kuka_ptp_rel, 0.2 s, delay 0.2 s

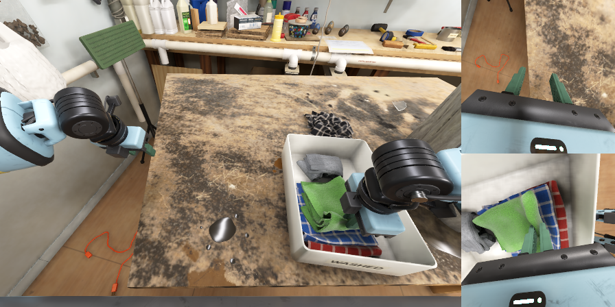R joints 128 64 -110 140 -97 87 -8, 346 -282 78, 5 -14 -99, -99 11 -7, 8. L joints 114 57 -91 115 69 -75 56, 539 262 111, 41 -4 -91, -8 -100 0, 50. Torso joints 425. Base. Head 0 47. Camera 184 0 483, 68 0 -73, 0 -100 0

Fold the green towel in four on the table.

R: PTP_REL {A1 2.77, A2 -1.04, A3 0.53, A4 -2.67, A5 4.09, A6 1.23, A7 -2.31}
R: GRIP(5.6)
